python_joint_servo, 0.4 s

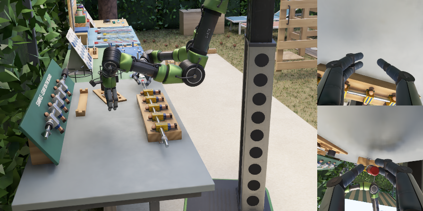R joints 28 11 70 77 -92 134, 486 -214 871, -22 82 -53, -86 -42 -30, 26, tips 0 -22 145, 12 19 146, -12 22 146. L joints 18 12 99 39 -99 112, 543 301 925, 0 1 -100, 50 -87 -1, 31, tips 0 25 145, 12 -24 147, -12 -23 147. Torso joints 680. Base. Camera 121 1869 1514, 12 -93 -35, -99 -12 -3
right.servo_j([0.483, 0.196, 1.214, 1.343, -1.611, 2.340])
right.gripper.move(0.026)
right.move_thumb(0.000, -0.022, 0.145)
right.move_index(0.012, 0.019, 0.146)
right.move_middle(-0.012, 0.022, 0.146)
left.servo_j([0.319, 0.210, 1.725, 0.686, -1.726, 1.952])
left.gripper.move(0.031)
left.move_thumb(0.000, 0.025, 0.145)
left.move_index(0.012, -0.024, 0.147)
left.move_middle(-0.012, -0.023, 0.147)
torso.move(0.680)
base.move(0.000, 0.000, 0.000)

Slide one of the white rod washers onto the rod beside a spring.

right.servo_j([0.493, 0.203, 1.226, 1.342, -1.625, 2.356])
right.gripper.move(0.030)
right.move_thumb(0.000, -0.024, 0.145)
right.move_index(0.012, 0.023, 0.146)
right.move_middle(-0.012, 0.024, 0.146)
left.move_thumb(0.000, 0.024, 0.145)
left.move_index(0.012, -0.023, 0.146)
left.move_middle(-0.012, -0.024, 0.147)
